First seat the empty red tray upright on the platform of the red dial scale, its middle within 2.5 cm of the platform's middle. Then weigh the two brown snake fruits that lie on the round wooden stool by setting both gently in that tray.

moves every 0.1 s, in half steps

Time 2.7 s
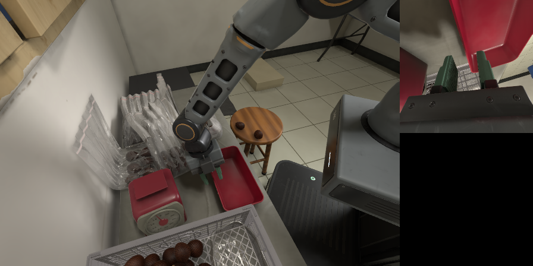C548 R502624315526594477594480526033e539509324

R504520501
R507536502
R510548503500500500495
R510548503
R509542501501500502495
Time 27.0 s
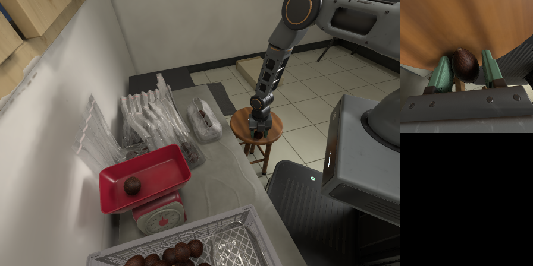C548 R561665392510599490599489489048e566533383

hold
R500500500500500500497
hold
R500500500500500500497
hold
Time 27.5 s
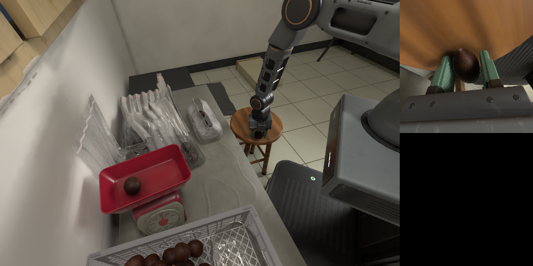C548 R561665392510599490599489489042e566533383

R500498500500500500497
hold
R500500500500500500497
hold
R500498500500500500497
R498486501
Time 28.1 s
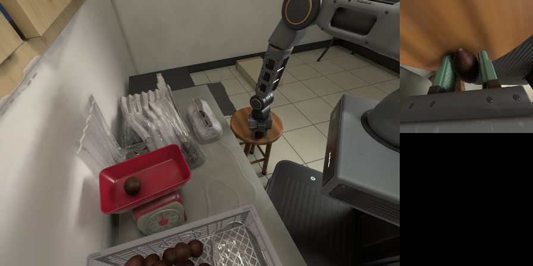C548 R561665392510599490599489489038e566533383

R496474501500500500497
R495460504
R496450506
R498456505
R499472503
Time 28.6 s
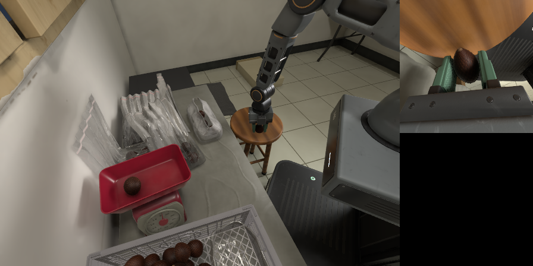C548 R560655393510599490599489489037e567523382

R498486501
hold
hold
hold
R500484500
R497464499
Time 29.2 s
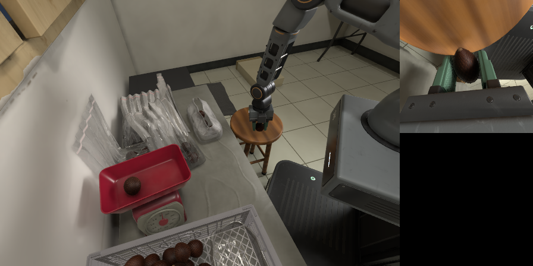C548 R559652393510599490599489489037e567521381

R493440492501500502500
R484422487501498502500
R477408479503494501500
R471404472503492501500
R464406466501492502500
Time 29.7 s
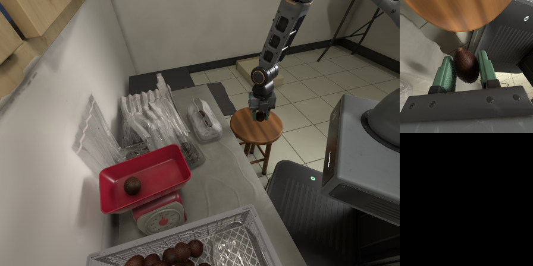C548 R555631388509599492599490492037e568501372

R458410462501490504500
R449414455501490504500
R445422450501490504500
R440430445501488504500
R436440441501488504500
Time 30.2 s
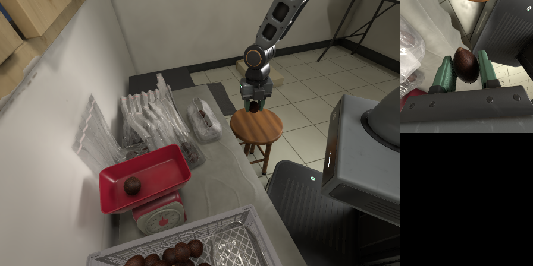C548 R541608376506600495600494502037e569484354

R432450436501488504500
R427456433501488504500
R424464432499488504500
R423472430500488506500
R420476427502486506500
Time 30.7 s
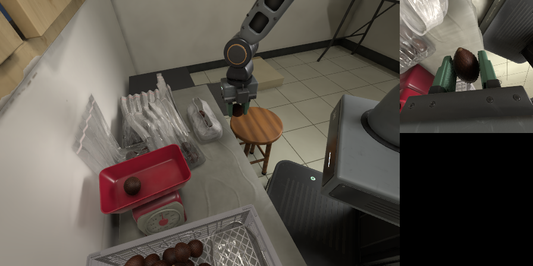C548 R522597358503600497599497513037e566479339

R419480425502486506500
R420482427502488506500
R423482428502488506500
R422482426501488504500
R420480427501488504500
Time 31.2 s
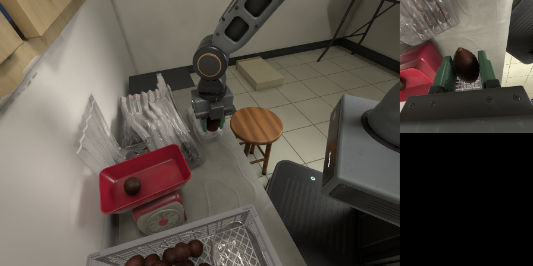C548 R501592337499600500597501525037e559482328

R421480429502488506500
R423482428502488506500
R422484426501490504500
R423488430501490504500
R430504436501492504500
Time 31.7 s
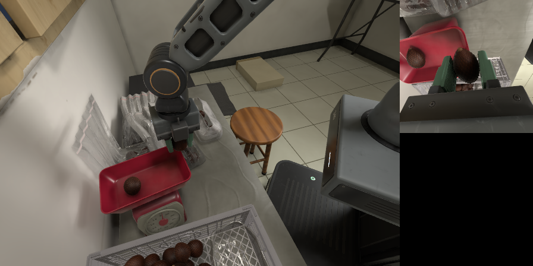C548 R480587318496600501594503535037e551489319

R437524444499492504500
R452544462499494503500
R468554478501496502500
R483554487501496502500
R490548495
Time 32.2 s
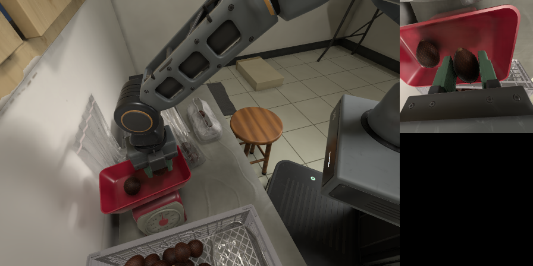C548 R468598308494600502592505540037e542502314

R494542500
R498536501
R498528501
R498518501501500502515
hold
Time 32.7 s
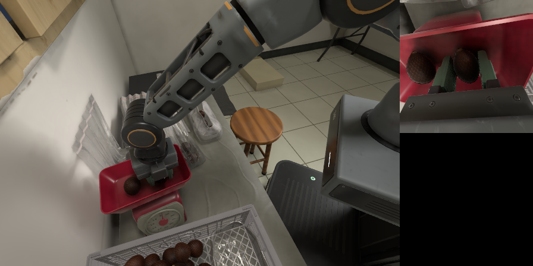C548 R467607308493600502592505540037e539508314

hold
hold
hold
hold
hold
